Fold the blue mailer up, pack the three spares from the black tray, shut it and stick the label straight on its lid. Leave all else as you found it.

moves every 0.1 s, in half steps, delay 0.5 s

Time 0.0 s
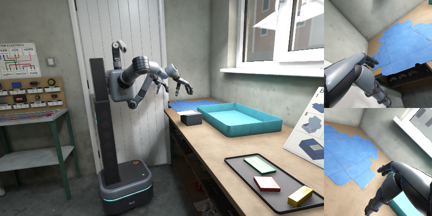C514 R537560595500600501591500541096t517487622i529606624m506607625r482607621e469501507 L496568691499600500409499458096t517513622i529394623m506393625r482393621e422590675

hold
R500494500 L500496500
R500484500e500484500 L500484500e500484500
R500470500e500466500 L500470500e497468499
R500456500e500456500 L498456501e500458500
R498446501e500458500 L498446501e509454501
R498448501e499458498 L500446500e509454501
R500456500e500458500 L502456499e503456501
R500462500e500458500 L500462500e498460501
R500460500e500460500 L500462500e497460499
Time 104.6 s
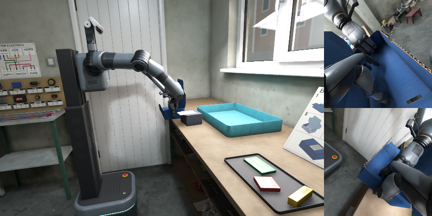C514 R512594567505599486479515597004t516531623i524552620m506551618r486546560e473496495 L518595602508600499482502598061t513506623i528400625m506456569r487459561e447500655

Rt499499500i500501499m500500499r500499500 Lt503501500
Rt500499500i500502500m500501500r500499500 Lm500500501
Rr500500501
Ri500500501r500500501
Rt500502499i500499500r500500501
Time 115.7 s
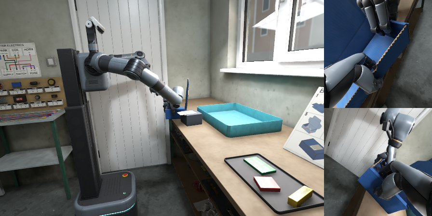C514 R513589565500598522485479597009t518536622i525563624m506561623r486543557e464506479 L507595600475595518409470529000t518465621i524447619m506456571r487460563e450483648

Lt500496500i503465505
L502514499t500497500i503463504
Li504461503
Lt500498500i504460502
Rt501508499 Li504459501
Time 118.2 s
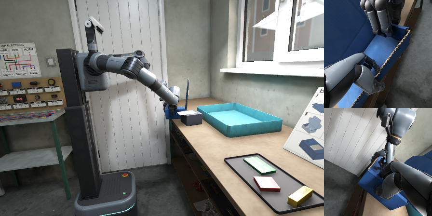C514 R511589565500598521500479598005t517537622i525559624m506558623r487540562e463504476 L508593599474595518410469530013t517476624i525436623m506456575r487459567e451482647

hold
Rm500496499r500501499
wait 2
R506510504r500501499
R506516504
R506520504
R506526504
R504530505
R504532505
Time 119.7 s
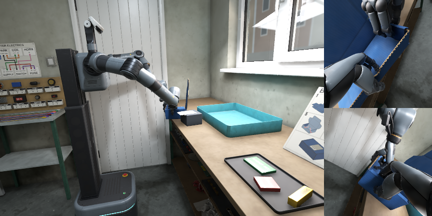C514 R511590565501598521500479598004t517538621i525559624m506558623r487542557e463506476 L507593599474595519409470530015t517476624i525434624m506456575r487459567e450482647

hold
L504510501t500505500i504458498
L503498501t500509500i504455496
L501488502
R504528505 L499480503t500504500i503475495
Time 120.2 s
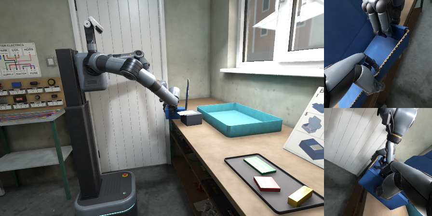C514 R511590565502598521500479598004t517538621i525559624m506558623r486542556e463506476 L507593599474595519409470529015t517476624i525434624m506456575r487459567e450482647

R504518505 L501456504t500504500i500498499e491456499
R503506503 L503436503t500500499i499510504e486446503
R503504503 L503428501t501486498i498527505m500500498r500500498
L498430507498498501500t500506500i499513503m500500501r500501500
R501506502501494502500 L490446538484494491500i499513500m500500501
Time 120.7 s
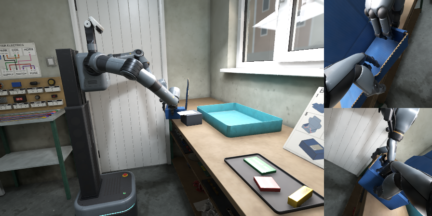C514 R512590565502598521500479598004t517538621i525559624m506558623r486542556e463506476 L506589599474595519410469529044t517484624i529391621m506456575r487459567e449478649

R500506500500488500500 L479470571465488481500t500511501i500502500m500500501r500500501
R503506501500482500500m500494497r500501500 L472484589456486478500t500505500i500502500
R503506503498478501500 L471486591453486476500t500505500i500499500
R505504502498478501500 L473486586453486476500t500507500i500498500
R504504501500478500500 L474488582455486476500
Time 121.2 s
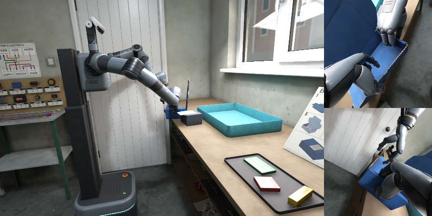C514 R512590565500598521500479598004t517538621i525560624m506558624r487542557e463505476 L506573601474595517409470529032t517482623i527411626m506456574r487460566e442466656

R504506501500484500500 L479490571463486479500t500505500i500497500
R503504501500490500500 L483494559471490485500
R501504502500494500500t499512496i499490496m500497498 L487494552474492486500
R501506502500494500500 L488496543479494488500
L492500526
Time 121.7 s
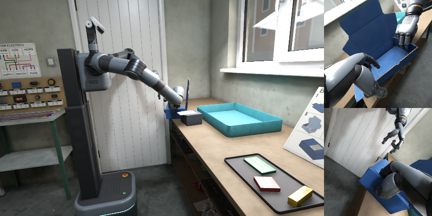C514 R513590565496598521481479596004t519538622i525561625m506557623r486543557e466507482 L500567625499596473402505521045t517495624i527412625m506456575r487460567e412478687

L498502507496498499500
hold
R500504500
Li500499500
Lt500503500i500496500m500499509
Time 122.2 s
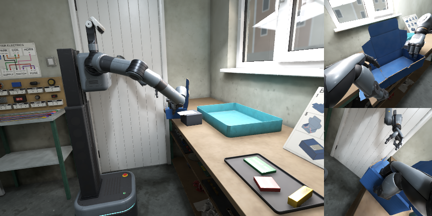C514 R513590566495598520475479595004t518539622i525561624m506557623r486543557e467507484 L496565637511589456403519513048t517498624i528410625m506456575r487460567e394488694

Lt500508500i501491500m500488532
Lt500513499i501489500m500459547
Lt500512498i501489498m500446540
Li501493498m500450519
Lm500470503
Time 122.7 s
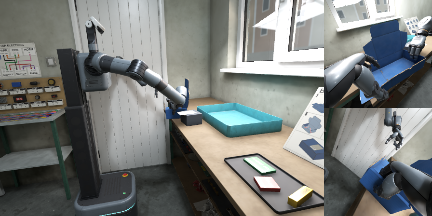C514 R513590566495598520475479595004t518539622i525561624m506558623r486543557e467507484 L496565637511589455403519512051t517499624i528407625m506456580r487460567e394488694

Lm500486499
hold
R500504500500498500500 L505504507494496500500t500496501i499510501m500505499
R501504497500494500500 L518512519482490502500t500490502i499515502m500512500
R501504497500490500500 L525520529473484503500t500489502i499515501
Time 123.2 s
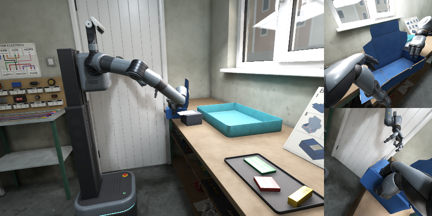C514 R513590566495598520475479595004t518539622i525561624m506558623r486543557e467507484 L496565637511589455403519512096t517513622i529394623m506396625r487460567e394488694

R501504496500486500500 L529520532470482504500t500487501i499513500m500512500
R501504496500484500500 L529520532470482504500t500489500i499511500m500512500
R500504494500484500500 L529518532469482503500t500491500i499512500m500512500
R501504496498486501500 L528520530469482503500t500491500i500505500m500512500
R501504496498488501500 L529520532468482505500t500490500i500505500m500510500
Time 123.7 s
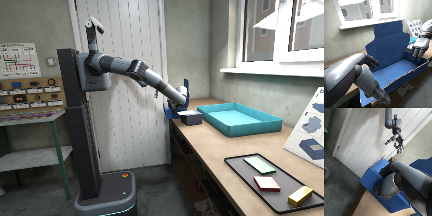C514 R513590565494598520472479594004t518539622i525561624m506558623r486543557e467507485 L499567640513583446402518504082t517504624i528408625m506403625r487460567e394493694

R501504497 L524516525474486505500t500491500i500503500m500505500
R501504497500496500500 L513510512488492502500t500500499
Lt501488498i499510499m500508498r500500498
Lt500498500i500501500m500502500r500500501
R500504500 Lt500490499i500504499m500505499r500500499
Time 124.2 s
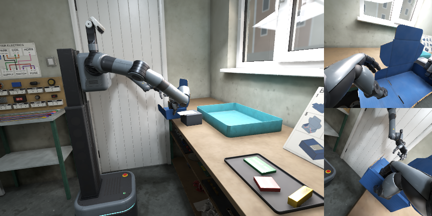C514 R513590564491598519460479589004t517539622i525561624m506559623r486543557e469508489 L508572649521563425402511482049t517488624i526421625m506422625r487460567e396503693

L500500500t500502501i500496501m500497501r500500501
Lt500502500i500497500
hold
L499500498
hold
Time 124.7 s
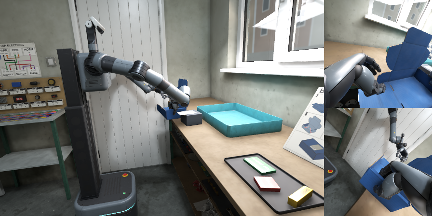C514 R513590564491598519459479589004t517539622i525561624m506559623r486543557e469508489 L508572650523561424403511480036t517479623i526427624m506427624r487460566e397504693

hold
hold
R500510500 L518512508483484495500
R500518500 L536522517469470492500
R500524500 L548528521469470492500e489600474
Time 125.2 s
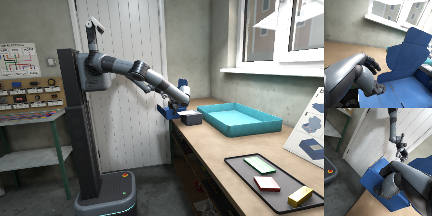C514 R513590564491598519459479589004t517539622i525561624m506559623r486543557e469508489 L508572649523561424403511480042t517482623i526424625m506424625r487460567e397504693

R499528498 L561522521478476493500
R499528498t501512496i499492498m500495498 L572518517485482495500
R499528498 L579514514490488495500
L581512513492492496500
L576512511494492496500
L550508508
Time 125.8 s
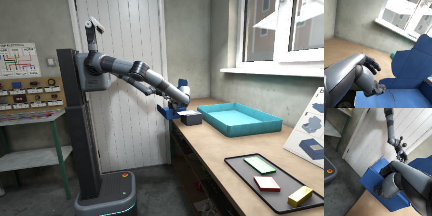C514 R513590564492598520459479588004t518539622i525561624m506558623r486544556e469509490 L517576653540543419409510460042t517483623i526424624m506424625r487460567e396522689

L520506503
hold
hold
hold
hold
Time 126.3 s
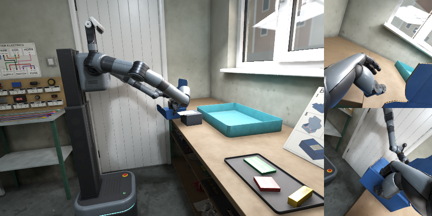C514 R513590564492598520458479588004t518539621i525561624m506558623r486544556e469509489 L535578656548536420413511453042t517483623i526424624m506424625r487460567e411527681

L506506500
L509508501
hold
hold
hold
L505516479499502503500
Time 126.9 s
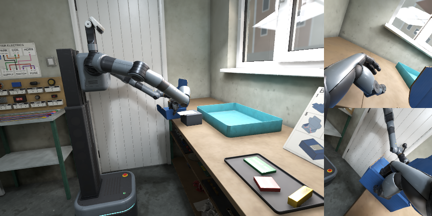C514 R513590564492598520458479588004t518539621i525561624m506559623r486544556e469509490 L535577656548536420413511452042t517483623i526424624m506424625r487460567e411527680

L504530458499504503500
L499536449499506503500
L495532455499508504500
L483526464498514507500
L470522475499520509500
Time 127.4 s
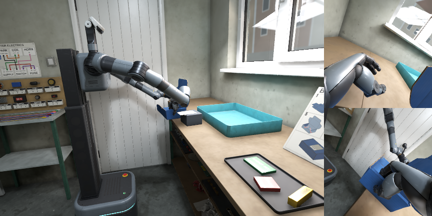C514 R513590564492598520458479588004t518539621i525561624m506559623r486544556e469509490 L536579655548536420413510453042t517483623i526424624m506424625r487460567e412528680

L464518477499520509500
L466514472497520510500
L472510463496518508500
L480506456498514507500
L497504450499508504500t499502501
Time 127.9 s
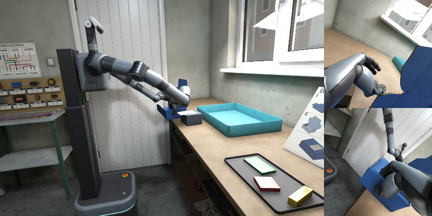C514 R513590564492598520458479588004t518539621i525561624m506559623r486544556e469509490 L531586643537537415408506462041t517482623i526424624m506424625r487460567e414528678

L512504445t499499501i500502500m500503500
L520504444500502500500t500492500i499508500m500509500
L520502448t500487500i499511500m500512500
L517502458t501487500i499511500m500512500
L514504467t501503500i500505500m500506500
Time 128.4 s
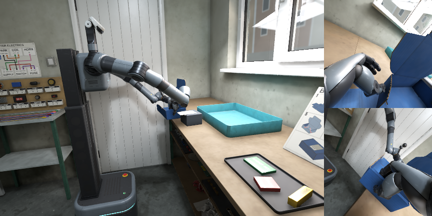C514 R513590564492598520458479588004t518540621i525561625m506559623r486544556e469509490 L524587634524537410403500474040t517481623i526424624m506424625r487460567e415525680

L513504483i500505500m500504500
L510502492t501493498i500502499m500503498
Lt502475493i499509497m500509496r500500498
L506504500t504461485i499515494m500515492r500500497
Lt504465483i499519492m500518490
